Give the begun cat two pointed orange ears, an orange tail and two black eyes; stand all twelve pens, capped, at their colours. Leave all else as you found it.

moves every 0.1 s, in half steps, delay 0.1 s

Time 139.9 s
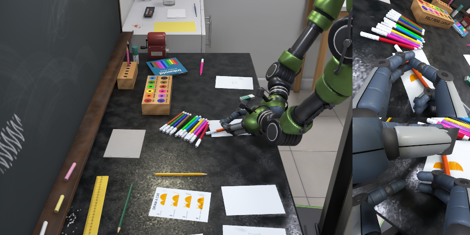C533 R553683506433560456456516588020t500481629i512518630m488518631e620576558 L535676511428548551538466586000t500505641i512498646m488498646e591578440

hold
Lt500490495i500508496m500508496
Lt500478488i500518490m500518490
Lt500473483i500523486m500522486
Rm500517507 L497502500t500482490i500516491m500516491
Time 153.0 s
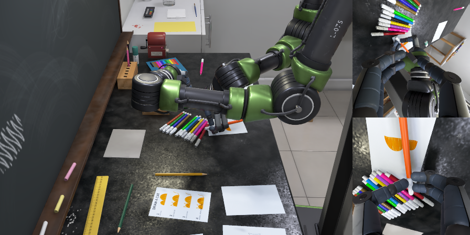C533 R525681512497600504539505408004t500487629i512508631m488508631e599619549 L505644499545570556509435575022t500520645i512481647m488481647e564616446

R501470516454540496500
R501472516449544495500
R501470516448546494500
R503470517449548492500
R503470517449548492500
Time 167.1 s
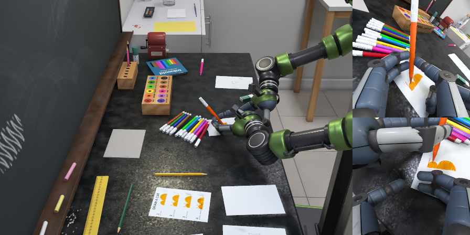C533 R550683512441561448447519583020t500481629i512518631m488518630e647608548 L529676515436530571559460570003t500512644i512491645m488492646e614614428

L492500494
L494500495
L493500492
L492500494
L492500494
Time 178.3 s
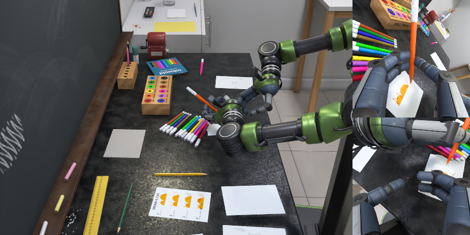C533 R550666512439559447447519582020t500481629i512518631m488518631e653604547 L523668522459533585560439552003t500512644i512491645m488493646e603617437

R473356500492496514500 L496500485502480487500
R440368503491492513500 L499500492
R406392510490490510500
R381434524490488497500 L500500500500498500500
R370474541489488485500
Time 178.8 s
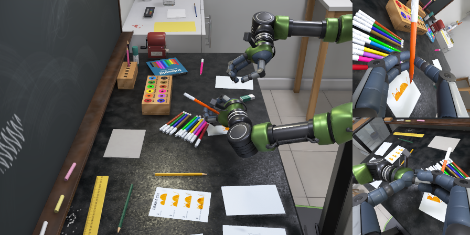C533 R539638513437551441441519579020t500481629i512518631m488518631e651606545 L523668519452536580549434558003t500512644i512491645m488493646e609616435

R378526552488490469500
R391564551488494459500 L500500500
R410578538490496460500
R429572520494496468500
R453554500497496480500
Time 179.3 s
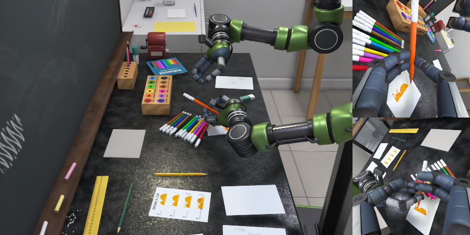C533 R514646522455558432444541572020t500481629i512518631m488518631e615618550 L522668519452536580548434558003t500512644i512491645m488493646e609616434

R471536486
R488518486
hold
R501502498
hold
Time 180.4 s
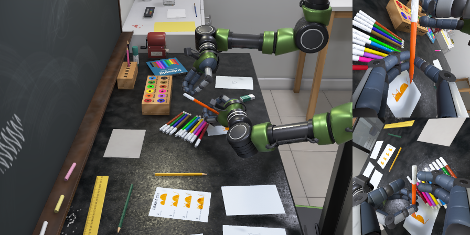C533 R508655519460561431449547572020t500481629i512518631m488518631e605619553 L522668519452536580548434558003t500512644i512491645m488493646e609616434

R488512489498506493500
R492510491498504493500
R496506495
hold
R501500498
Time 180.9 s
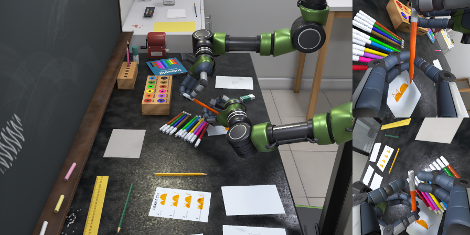C533 R505657517461562432454551572020t500481629i512518631m488518631e602619553 L522668519452536580548434558003t500512644i512491645m488493646e609616434

hold
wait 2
Rt500504501i500495500m500496500
Rm500495500
Rt500505500i500495500m500495500
Rt500505500i500495500m500495500
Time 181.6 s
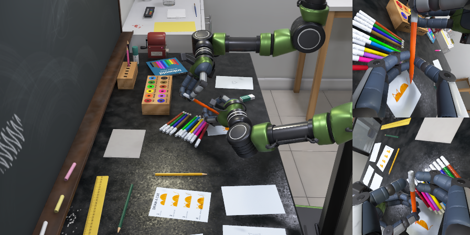C533 R505657517461562431454551572014t500484630i512514631m488515631e602619553 L522668519452536580548434558003t500512644i512491645m488493646e609616434

Rt500505500i500495500m500495500
Rt500505500i500495500m500495500
Rt500501499i500499499m500499499
Rt500506496i500496497m500496497
Rt500511491i500492494m500492494
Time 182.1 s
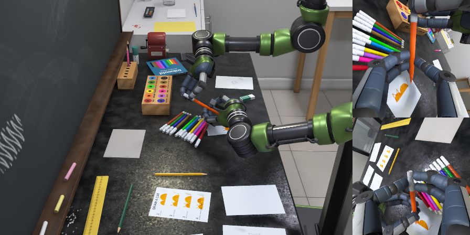C533 R505657517461562431454551572007t500487630i512511631m488511631e602619553 L522668519452536580548434558003t500512644i512491645m488493646e609616434

Rt500514489i500489493m500489493
Rt500513491
Ri500489494m500490495
Rt500511494
hold
hold
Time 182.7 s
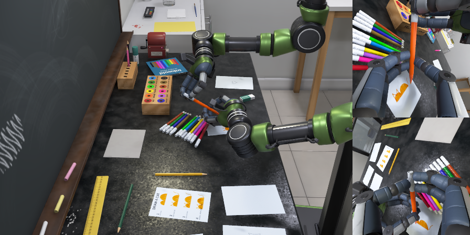C533 R505658517461562431454551572003t500490627i512510630m488511630e602619553 L522668519452536580548434558003t500512644i512491645m488493646e609616434

L504502501
L507502500
L510506500
L513506499
L513508502
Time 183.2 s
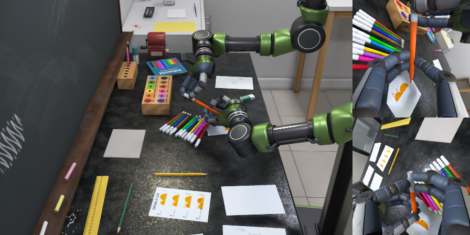C533 R505658517461562431454552572003t500490627i512510630m488511630e602619553 L523669519452536580548434558003t500512644i512491645m488493646e609616434

L513506502
L513508502
Rm500489494 L513508499
L512508501
L510506500
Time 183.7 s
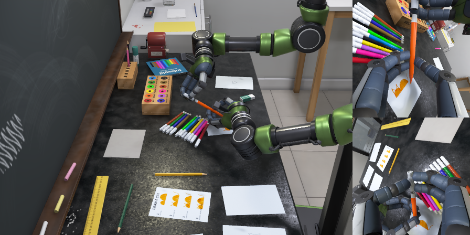C533 R505657517461562431454551572003t500490627i512510630m488511630e602619553 L525670520452536580548434558003t500512644i512491645m488493646e609616433

hold
hold
Lt500481491i500515493m500518490
hold
hold
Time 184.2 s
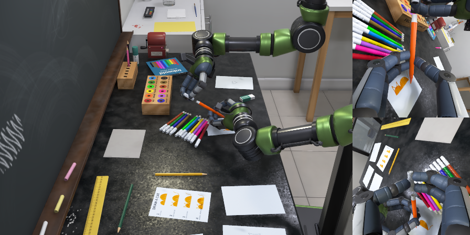C533 R505657517461562431454551572003t500490627i512510630m488510630e602619553 L527671520452536580548434558003t500512644i512491645m488493646e610615433

hold
hold
Rt500510494i500489493 L503498500
hold
hold
hold
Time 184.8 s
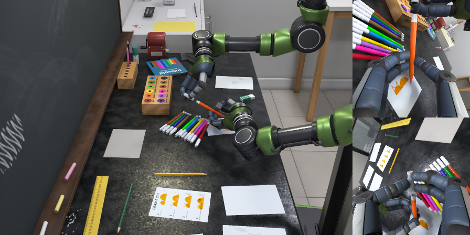C533 R505658517461562431454551572003t500490628i512510630m488510630e602619553 L527671520452536580548434558003t500512644i512491645m488493646e610615433

R491500496506498492500 L514500498499500504500
R480502493513496485500 L523496492496498512500
R471504486523492475500 L524474481493498527500
R469508482530492465500 L515448469488496541500
R477510473539492457500 L507424460484496555500
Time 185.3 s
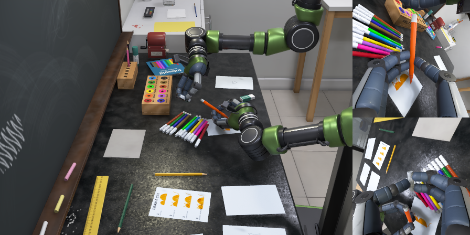C533 R501658515470571436457549576003t500490628i512510630m488510630e597618554 L530669518448533579554441560003t500512644i512491645m488493646e613614431

R494512468544494453500 L505412456480494565500
R518514461548496451500 L503410455478494568500
R540514460549498454500 L505414456475494568500
R554512460546500462500 L505422459473496567500
R558508465540500470500 L506430465469498566500
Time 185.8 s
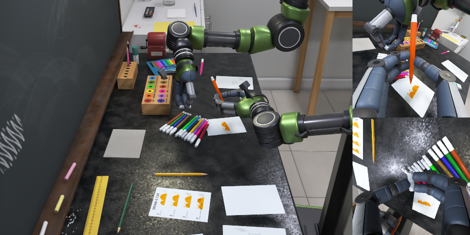C533 R504662508502594465469534589003t500490628i512510630m488510630e583616552 L530650508432516572570483569003t500512644i512491645m488493646e628609428

R551506475528500479500 L507440470467500565500
R540504482519500484500t500510495m500489493 L506450475465502564500
R524502491 L507462480462504562500
R511500495505502496500 L506472485461508560500
R503500500 L507484490459512559500
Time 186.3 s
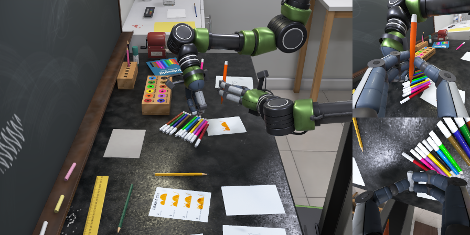C533 R513664504516597482473521594003t500489628i512509629m488510629e584616549 L531638502429500571566536566003t500512644i512491645m488493646e637604431

L508496496459516556500
L509508502458520554500
L510520507458524554500
L511530513458528551500
L510542517457532548500
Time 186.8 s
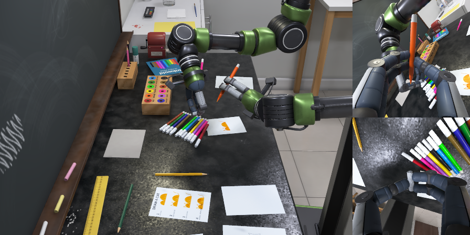C533 R513664504516597483474521594003t500489629i512509629m488510629e584616549 L533639502442495581548579539003t500512644i512491645m488493646e639603434

L509552524458538546500
L510560527461542543500
L509564532463544540500
L508564530465542534500
L498556523473534527500
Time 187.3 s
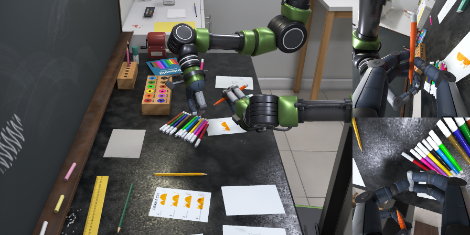C533 R513664504516597483474521594003t500489629i512509629m488510629e584616549 L535652508469506595523597501003t500512644i512491645m488493645e630608432

Rt500512493i500490495m500490494 L487542515479526519500
L479526505487516511500
L478512499
hold
hold
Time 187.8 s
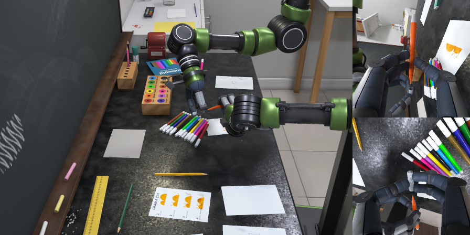C533 R513664504516597483474521594003t500489629i512509630m488510629e584616549 L532659510483515597510599487003t500512644i512491645m488493645e620612434

L501500498
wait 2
L497500498499498502500
L491502496499496502500
L488502496500492503500
L485502497499490502500
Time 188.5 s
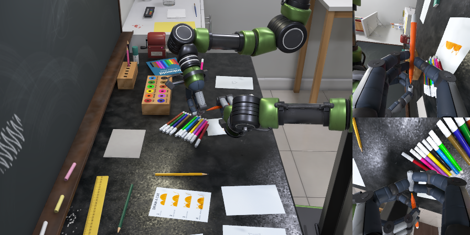C533 R513664504516597483474521594003t500489629i512509630m488510629e584616549 L531660509482516597510599486003t500512644i512491645m488493645e620613434

L484502498498486503500
L484502498498484503500
L486502499
L487502498499494502500
L488500496
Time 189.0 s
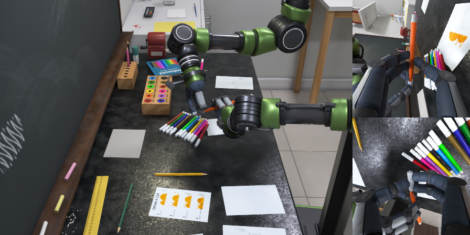C533 R513664504516597483474521594003t500489629i512509630m488510629e584616549 L527660508473516595510599486003t500512644i512491645m488493646e620612434

L491500496
L494500501
L495500504
L496500505
L496500505
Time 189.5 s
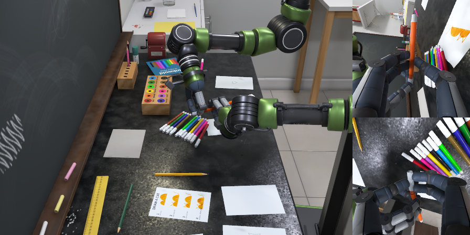C533 R513664504516597483474521594003t500489629i512509630m488510629e584616549 L525661508472516595510599486003t500512644i512491645m488493645e619613434

L499500502501504498500
L498500499501508498500
L499500494501512498500m500517491
L500498493501514498500
L502496491502514497500
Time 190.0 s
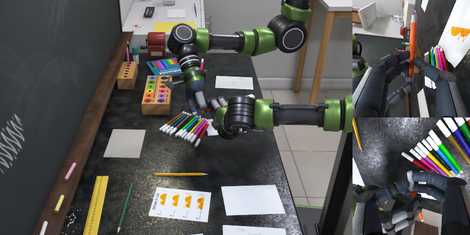C533 R513664504516597483474521594003t500490629i512509630m488510629e584616549 L524661508475516596510599486002t500512644i512491645m488493645e617614436

L502496491504512498500
hold
Rt500512492i500490494m500491495 L501500498500504500500
hold
hold
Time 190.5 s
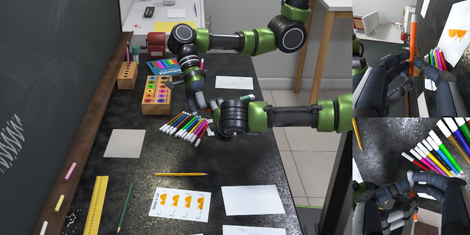C533 R513664504516597483474521594003t500490629i512509630m488510629e584616549 L524661507483515597510599487003t500512644i512491645m488492645e614615438

L503498500
L501498498
L492500497
L486502495
L482502494
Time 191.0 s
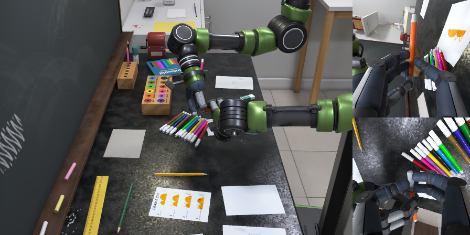C533 R513664504516597483474521594003t500490628i512509630m488510629e584616549 L524661507484515597510599487003t500512644i512491645m488492645e614615438

L482500494
L482500494
L486500495
Rt500509496i500488493m500489494 L488498496
L492498497
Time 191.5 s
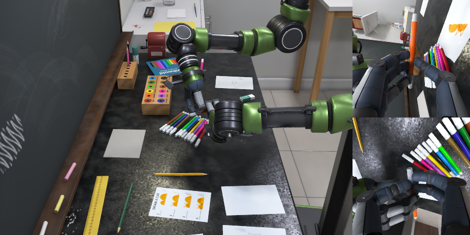C533 R512664504515597483474521594001t500492627i512509630m488510630e583616548 L521661506484515598510599487003t500512644i512491645m488492645e611616440

L500496500
L506496502
L510496503
L512496504
hold
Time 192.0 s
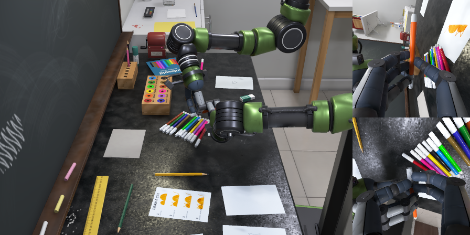C533 R512664504516597483474521594000t500492627i512509631m488510630e583616548 L522661506484515597510599486003t500512644i512491645m488492645e612615439

hold
Lm500516492
hold
hold
L504498501
hold
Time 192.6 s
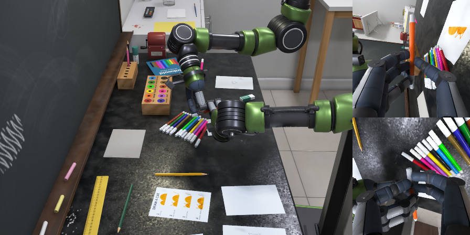C533 R513664504516597483474521594001t500491628i512509631m488509630e584616549 L523661506483515597510599487003t500512645i512491645m488493645e613615439

L506498502
hold
Ri500489491m500490493
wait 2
L500498500
L497498500
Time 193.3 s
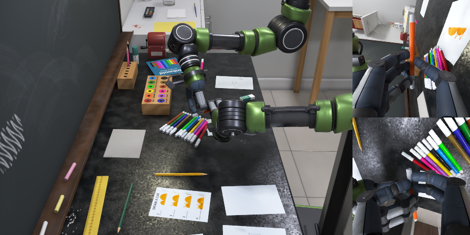C533 R513664504516597483474521594001t500491628i512509630m488509630e584616549 L523661506483515597510599487003t500512645i512491645m488493645e613615439

L496498499
hold
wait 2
R504500501t500507496i500491494m500492495
Rt500502499i500497498m500497498
Rt500499500i500501500m500501500
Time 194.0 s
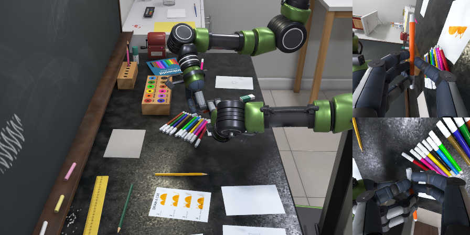C533 R513664504516597483474521594001t500491628i512509630m488509630e584616549 L522661506484515597510599487003t500512645i512491645m488493645e613615439

Rt500498500i500502500m500502500 Lt500480490m500515493
Rt500496500i500504500m500504500
Rt500495500i500505500m500505500
Rt500491501i500507500m500507500
Rt500491501i500506500
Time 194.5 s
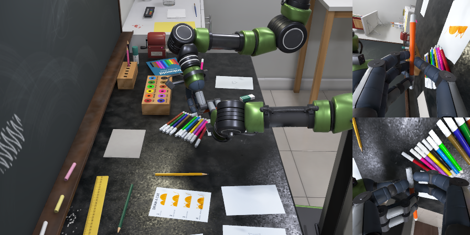C533 R513664504516597483474521594009t500487628i512513630m488513630e584616549 L522661506483515597510599487003t500512645i512491645m488493645e612615439

Rt500494501
Rt500498501
Rt500501501
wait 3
R497500498500498500500
R492500494500496500500
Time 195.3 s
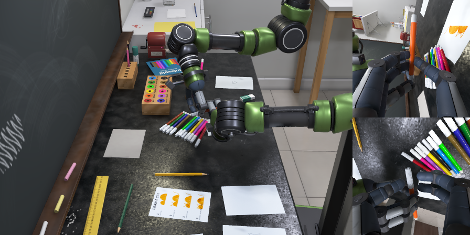C533 R513664504516597483474521594020t500481630i512518630m488518630e584616549 L522661506483515597510599487003t500512645i512491645m488493645e612615439

R492502494
R496502495
hold
hold
R502498501
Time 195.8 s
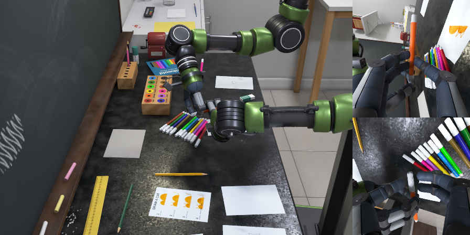C533 R512664503516597483472521594020t500481630i512518630m488518630e582616548 L522661506483515597510599487003t500512645i512491645m488493645e612615439

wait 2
Rt500505500i500495500m500496500
hold
Rt500505500m500496500
Rt500505500i500495500m500495500
Rt500505500i500495500
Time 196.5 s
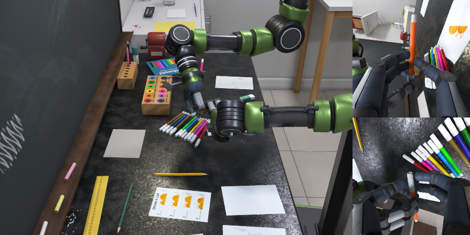C533 R512664503516597483472521594011t500485630i512514630m488515630e582616548 L522661506483515597510599487003t500512645i512491645m488493645e612615439

Rt500505500m500495500
Rt500501499i500500499m500499500
Rt500506496i500496498m500496498
Rt500511491i500492495m500492495
Rt500514489i500489493m500490493
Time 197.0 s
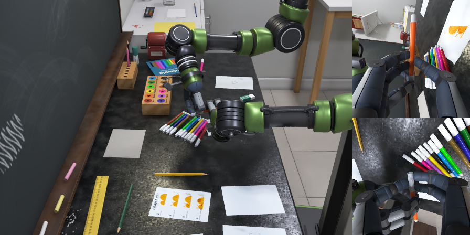C533 R512664503516597483472521594006t500488630i512511630m488512631e582616548 L522661506483515597510599487003t500512645i512491645m488493645e612615439

Rt500513491i500490494m500490494
Ri500489494
Rm500490495
hold
Rt500512493
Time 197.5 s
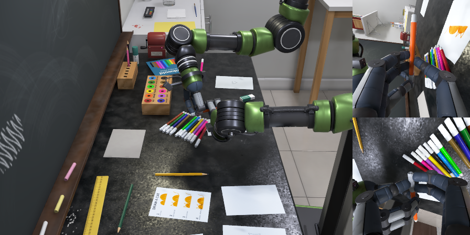C533 R512664503516597483472521594003t500491628i512510629m488511629e582616548 L522661506483515597510599486003t500512644i512491645m488492646e612615439

hold
Lt500489495i500508497m500508496
Lt500499500i500501500m500501500
Lt500502500i500499500m500499500
Lt500503500i500497500m500498500
Lt500503500i500496500m500496500
Lt500506500i500494500m500491500
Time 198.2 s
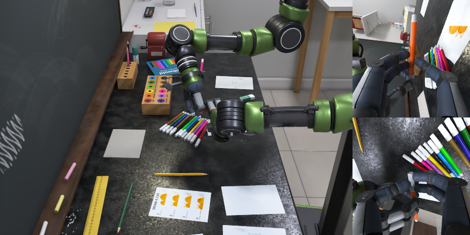C533 R512664503516597483472521594003t500491628i512510630m488511630e582616548 L522661506483515597510599487008t500515645i512488646m488490646e612615439

Li500494500
Lt500503500
Li500497501
hold
Rt500511494m500489494
hold
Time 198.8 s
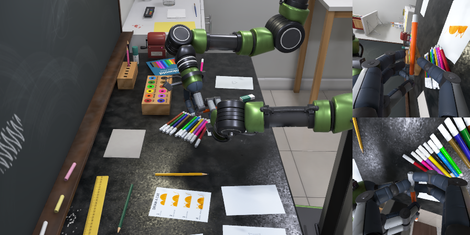C533 R512664503516597483472521594003t500491628i512510630m488511630e582616548 L522661506483515597510599487021t500520645i512481646m488482646e612615439

L504500498
L503498492
L505496484
L506494475
R500498503499498502500 L508494469
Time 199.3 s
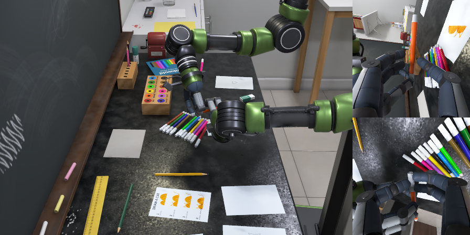C533 R512664503516597483472521594003t500490628i512510630m488510630e582616548 L522661505483515597510599487021t500520645i512481647m488482646e613615439

R497494508495498506500 L508490466502496501500
R491490516491498513500 L516486472502486501500
R484486525485498521500 L528480486502472501500
R477482538479496532500 L545476493503466500500
R469474549473494540500 L553476492504468498500
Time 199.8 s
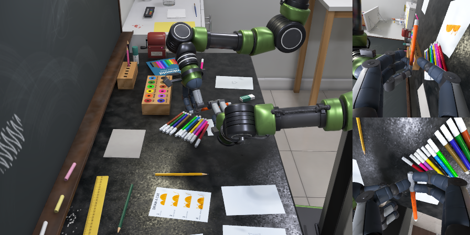C533 R510663505510597479470523592003t500490628i512510630m488510630e584616549 L525658499476514596511599488021t500520645i512481647m488482646e620613441

R462470559469494549500 L546480492504476498500
R454468566467494555500 L528488493
R448468571469496559500
R447466573471498560500
R446466574472500561500
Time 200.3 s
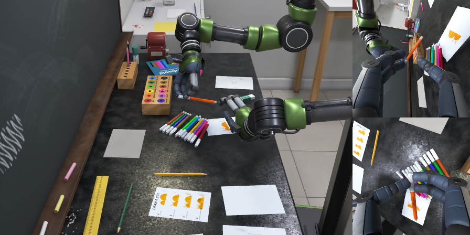C533 R500657518477587457456530584003t500490628i512510630m488510630e591618553 L532655497461513591514599492021t500520645i512481647m488482646e634606438

R447464573473500564500 L502500501
R446464574476502567500
R446464574479502566500
R444466576480504565500
R443464575480506565500
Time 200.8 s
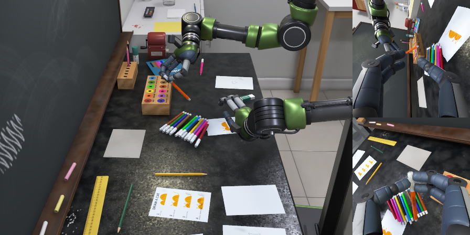C533 R487648534441556442443522579003t500490628i512510630m488510630e592618556 L532655497461513591513599492021t500520645i512481647m488482646e634606438

R441466573481508566500
R442466572483508564500
R450476565486508557500
R459494552490508545500
R472512534493506530500
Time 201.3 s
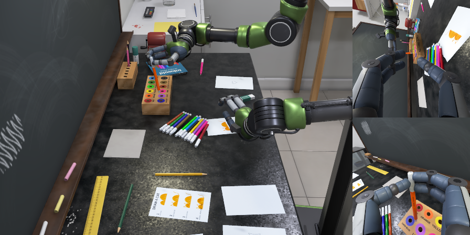C533 R473640550421513440440505580003t500490628i512510630m488510630e583616562 L532655497461513591514599492021t500520645i512481647m488482646e634606438

R487524518497504515500
R496522505
Rt500511494m500489493
hold
hold
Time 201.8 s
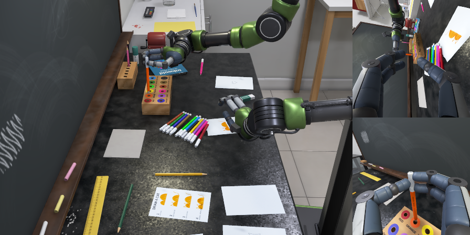C533 R469643555419500442442499581003t500490628i512510630m488510630e577614566 L532655497461513591514599492021t500520645i512481647m488482646e634606438

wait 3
R501498498
hold
hold
R501504496
R500508493
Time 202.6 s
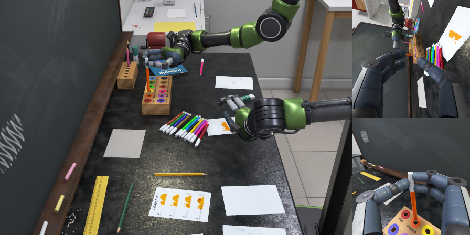C533 R469644554419500442442499581003t500490629i512510630m488510629e577614566 L532655497461513591514599492021t500520645i512481647m488482646e634606438

R502510494
R502510497
R501508498
R500508500
hold
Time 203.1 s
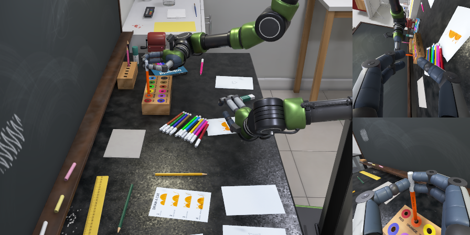C533 R469646554419500442442500581003t500490629i512510630m488510629e577614566 L532655497461513591514599492021t500520645i512481647m488482646e634606438

R503500500
R503498500
hold
hold
R506498502499500504500
R512500504497500508500
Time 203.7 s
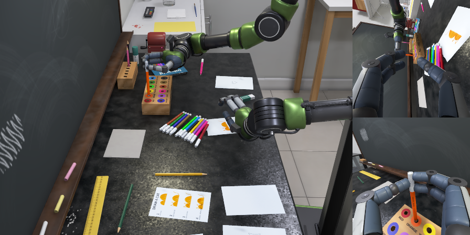C533 R469647554419500442442499581003t500490629i512510630m488510629e576614566 L532655497461513591514599492021t500520645i512481647m488482646e634606438

R517500507495500514500
R520502507493500517500
R520500507493500517500
R520502507493500517500
R520502507493500517500
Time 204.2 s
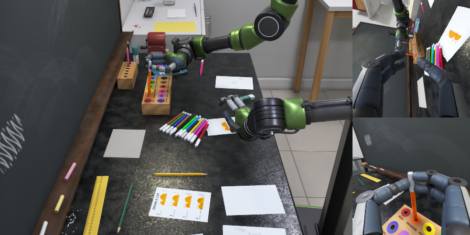C533 R472647555419490442442497581003t500490629i512510630m488510629e576613567 L532655497461513591514599492021t500520645i512481647m488482646e634606438

R520502507493500517500
R518502506494500515500
R514502505495500514500
R507502500
R500500497
